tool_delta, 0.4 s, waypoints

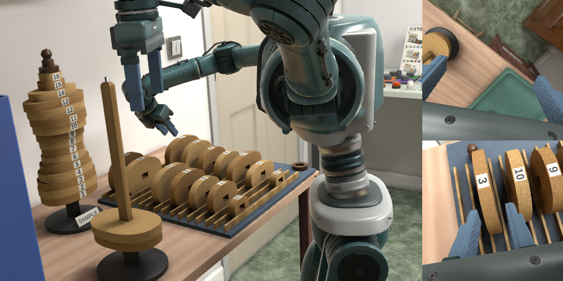R -172 484 1622, 39 78 48, 80 -3 -60, 33. L -119 186 846, 0 100 0, -16 0 -99, 110. Base. Camera 654, -2 31 95, 100 8 0

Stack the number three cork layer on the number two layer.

R495491562504505500500 L500500500 B500500500
